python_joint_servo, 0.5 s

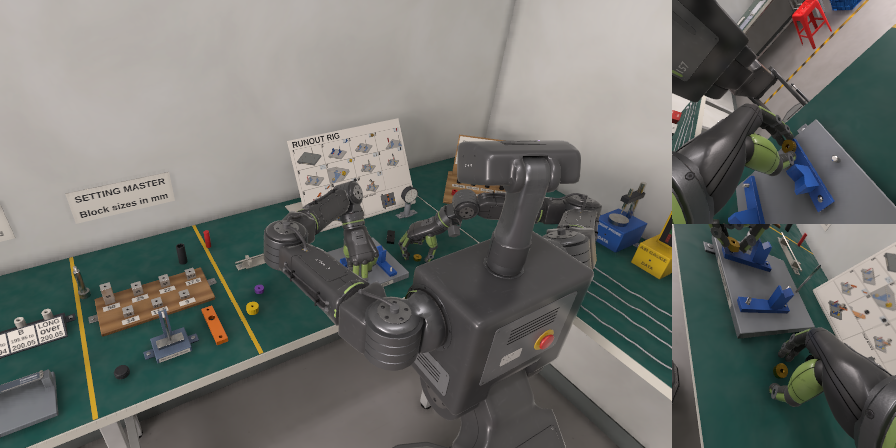R joints 65 63 -74 119 70 -53 13, 439 -181 14, 0 1 -100, 71 70 0, 44, tips 15 17 124, 24 76 125, 6 76 125, -10 40 66, -21 39 60. L joints 90 14 -95 75 122 -107 -124, 408 58 53, -1 0 -100, 99 -15 -1, 16, tips 15 -30 124, 25 -61 126, 6 -61 125, -10 -43 56, -22 -42 51. Torso joints 370. Base. Camera -386 585 882, 71 -42 -57, -49 -87 2
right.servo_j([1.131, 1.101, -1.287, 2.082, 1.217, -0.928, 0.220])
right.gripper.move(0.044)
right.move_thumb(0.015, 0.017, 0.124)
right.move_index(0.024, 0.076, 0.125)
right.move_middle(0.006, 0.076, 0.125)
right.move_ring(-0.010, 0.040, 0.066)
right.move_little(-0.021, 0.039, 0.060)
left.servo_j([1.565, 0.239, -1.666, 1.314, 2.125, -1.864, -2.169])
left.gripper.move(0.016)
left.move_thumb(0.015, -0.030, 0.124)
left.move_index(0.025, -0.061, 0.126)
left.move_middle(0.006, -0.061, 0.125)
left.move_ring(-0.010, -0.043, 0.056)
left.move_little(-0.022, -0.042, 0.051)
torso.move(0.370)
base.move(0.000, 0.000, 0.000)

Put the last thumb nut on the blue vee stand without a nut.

right.servo_j([1.135, 1.106, -1.283, 2.086, 1.225, -0.937, 0.217])
right.gripper.move(0.032)
right.move_thumb(0.015, 0.024, 0.124)
right.move_index(0.024, 0.068, 0.126)
right.move_middle(0.006, 0.070, 0.125)
right.move_ring(-0.010, 0.040, 0.065)
right.move_little(-0.022, 0.039, 0.059)
left.servo_j([1.569, 0.234, -1.667, 1.311, 2.123, -1.865, -2.166])
left.gripper.move(0.001)
left.move_thumb(0.014, -0.043, 0.121)
left.move_index(0.022, -0.051, 0.122)
left.move_middle(0.006, -0.053, 0.122)
